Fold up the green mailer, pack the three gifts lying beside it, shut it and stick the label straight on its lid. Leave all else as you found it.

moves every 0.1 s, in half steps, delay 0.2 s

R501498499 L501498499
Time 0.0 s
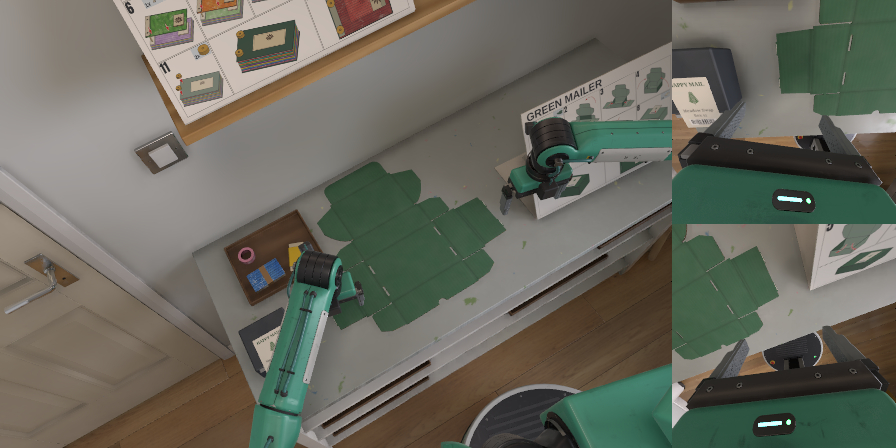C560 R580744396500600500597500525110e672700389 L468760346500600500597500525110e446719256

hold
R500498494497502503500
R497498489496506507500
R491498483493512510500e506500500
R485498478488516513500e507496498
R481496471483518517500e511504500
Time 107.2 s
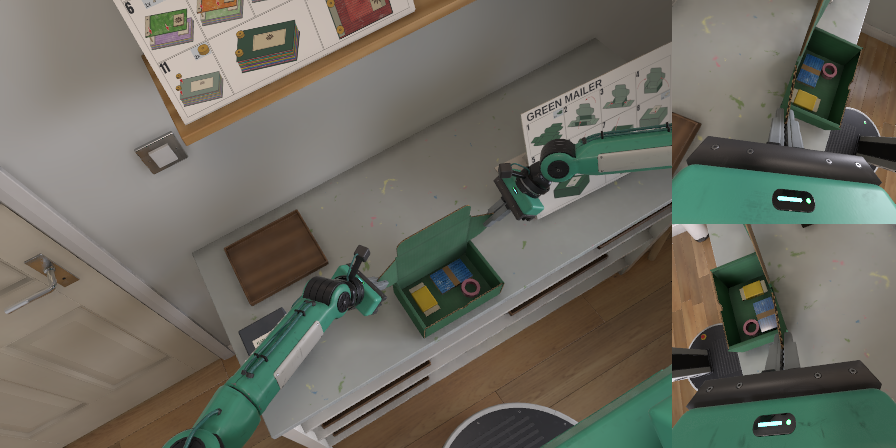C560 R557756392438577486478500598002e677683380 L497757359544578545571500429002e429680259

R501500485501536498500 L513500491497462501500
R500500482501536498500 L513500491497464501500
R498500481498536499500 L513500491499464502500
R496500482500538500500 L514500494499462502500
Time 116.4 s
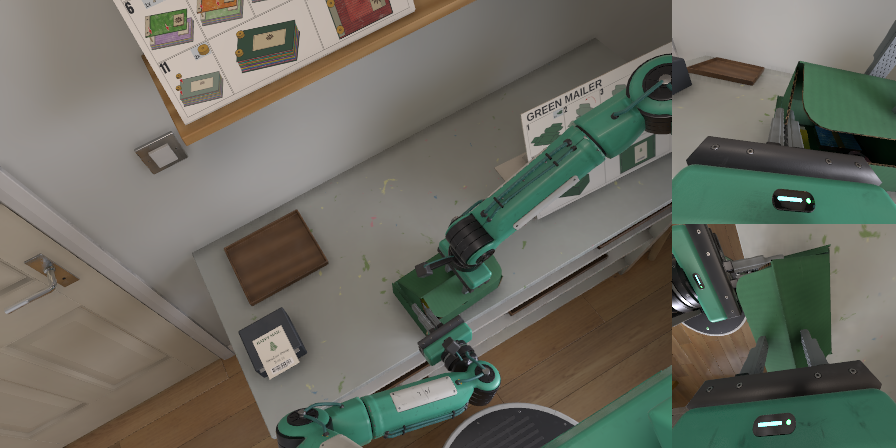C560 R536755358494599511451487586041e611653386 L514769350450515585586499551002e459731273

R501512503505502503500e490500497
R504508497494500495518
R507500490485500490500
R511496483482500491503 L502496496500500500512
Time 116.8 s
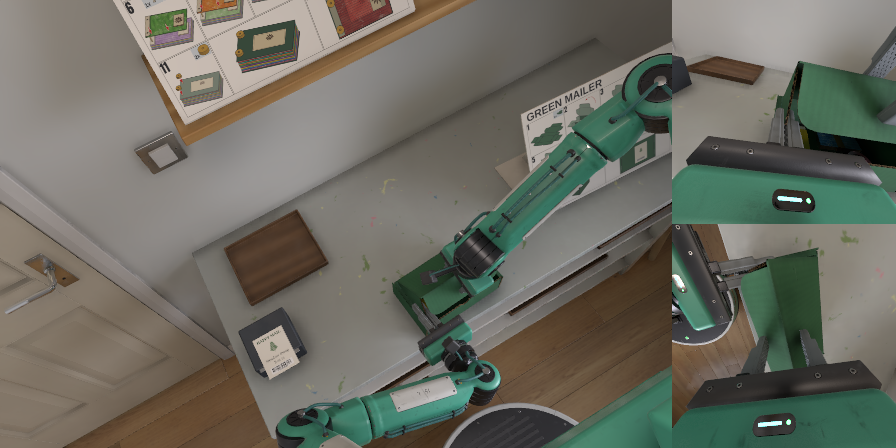C560 R536756359491598516452482586059e610652385 L514769350450516585586498551002e458731273

R512494481486500493500 L502498496
R511496483491500495500 L502500496
R506496488495500497500 L507498486
L518494469
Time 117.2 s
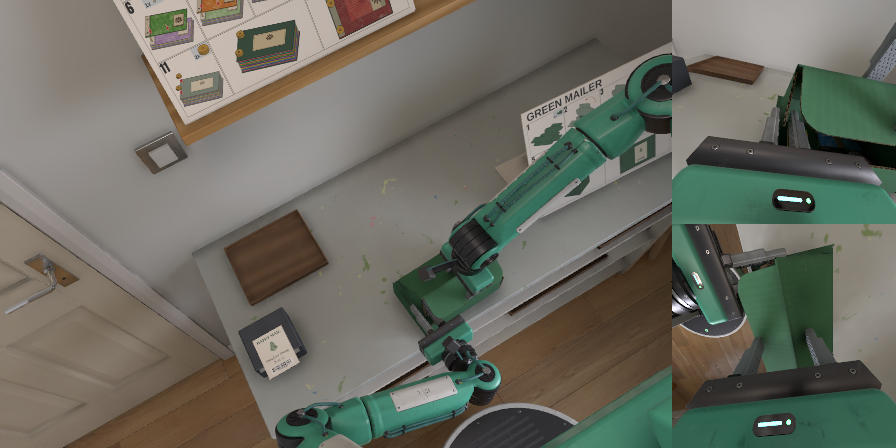C560 R538755356497600505452494587063e612653386 L514769350450516585586498551014e458731273

L531490444e507530459
L532486429496502500500e510542431
L504486439483506503500e481512436
L470486462473510504497e451470460
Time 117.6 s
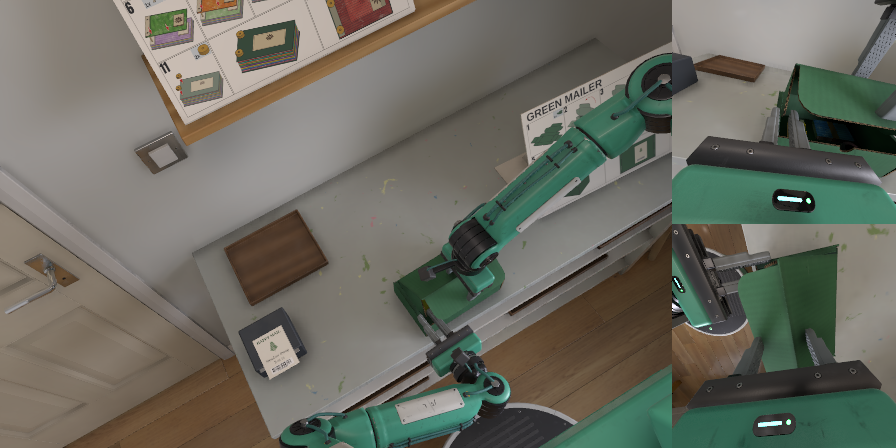C560 R538755355497600504451495587063e612653386 L519767339451518585586499550014e460737265

L451488477469512504500e435446469
L448490483466512505500e436440472
L449490490466514505500e441436475
L453488499467514503500e445432481
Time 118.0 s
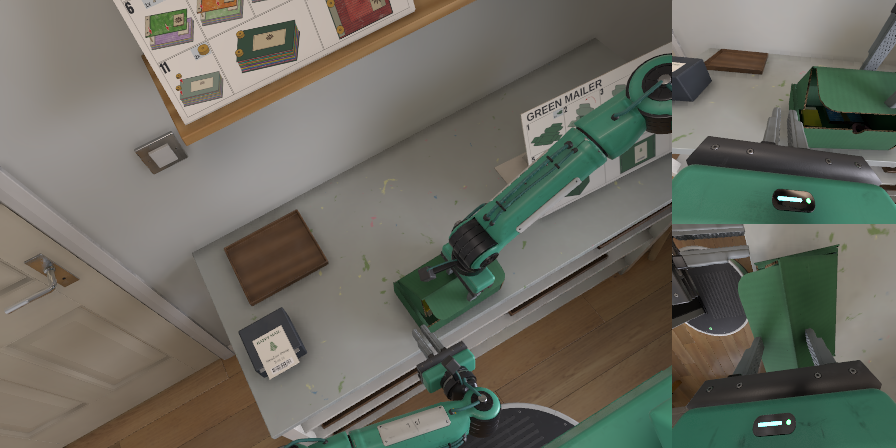C560 R538755355497600504451495587062e612653386 L510765333457536583590512541011e448728257

L457488510467516503500e452428489
L461488520467516503503
R503500499 L461490532468518502500
L464490540468520502497
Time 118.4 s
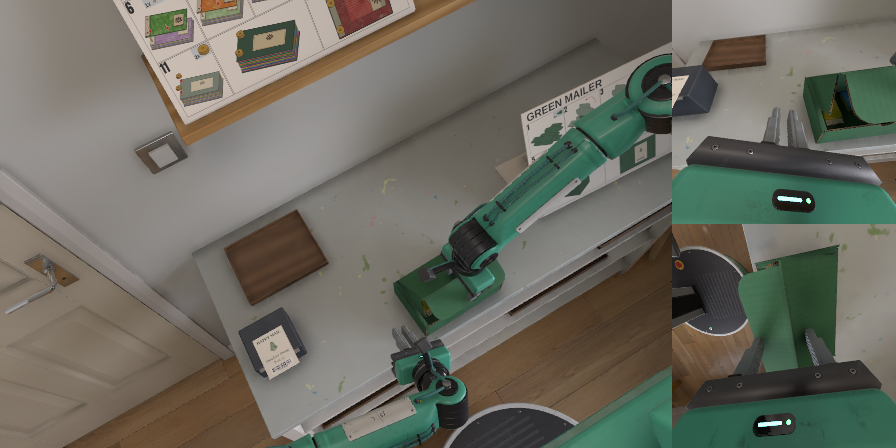C560 R538755355497600504451495587062e612653386 L500763335465555576594524526012e438713254

L469488545468520502500
L475490546469520500500e484436528
L483490547469520500500e488438537
L489492548470522498500e497446541
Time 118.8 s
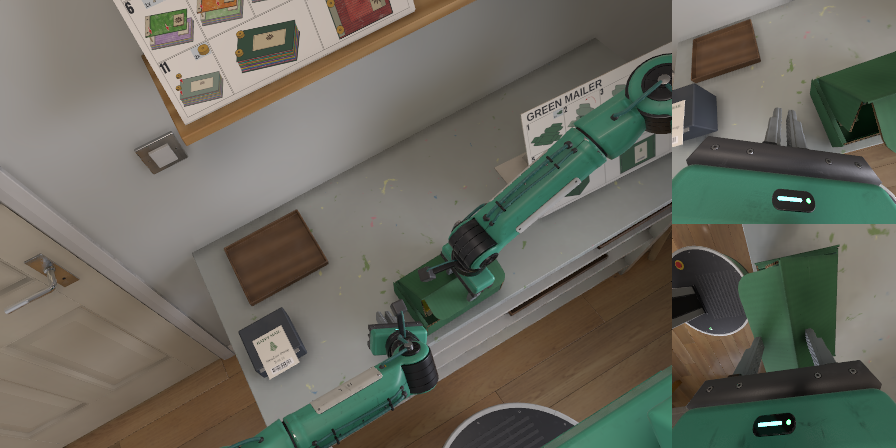C560 R538755355497600504451495587062e612653386 L493761344476571566596528505009e432699256

L497496550470524498500
L502498553472524497500
L510500555473526495503
L516502553473526495503
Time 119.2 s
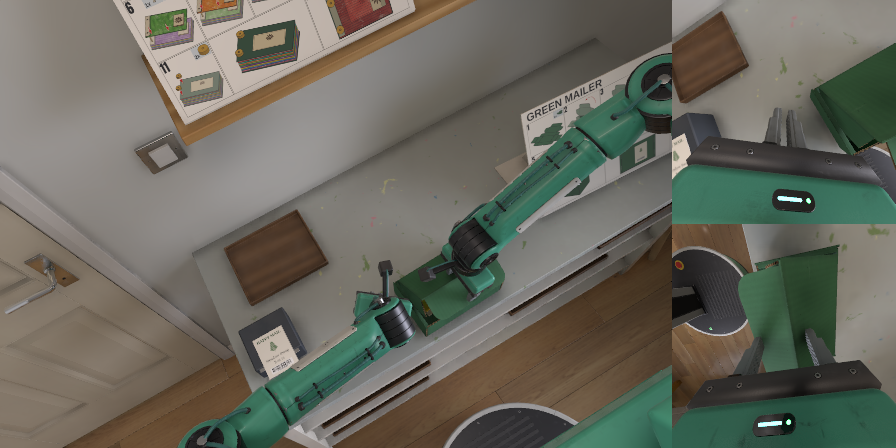C560 R538755355497600504451495587062e612653386 L491760356487585551595525481009e433689266

L519502552473526495496
L519504550474526494500
L527506545477526493500
L532510539478528491500
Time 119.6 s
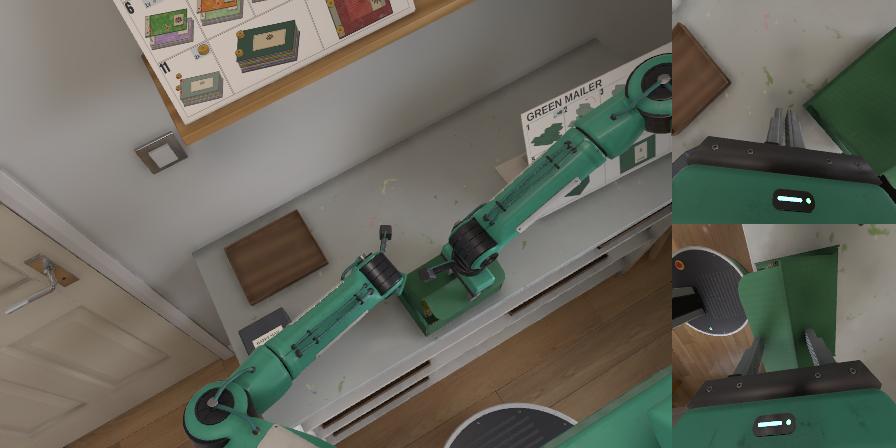C560 R538755355497600504451495587062e612653386 L494761368500594534590516459005e438684279

L537514534478528491500
L541516530479528489500
L546518523479528487504e545518552
L548522520479528487495e550522552
